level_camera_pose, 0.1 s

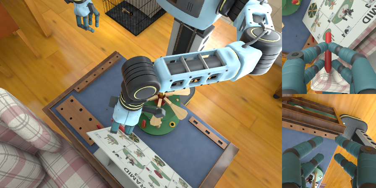R -212 642 653, 11 99 -5, 44 0 90, 19, tips 19 -17 131, 19 18 131, -19 17 131, -19 -18 131. L -43 534 161, -23 97 -13, -15 -17 -97, 0, tips 18 5 131, 19 -9 130, -19 -15 131, -19 12 131. Base. Camera 884, 2 90 44, 100 -3 0
R447661413511599495544500590019t500500500i500500500m500500500r500500500 L489634290477597487485483403000t500500500i500500500m500500500r500500500 B500500500

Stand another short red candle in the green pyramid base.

L506634288484599496473491404000t500497499i500503499m500504498r500496499
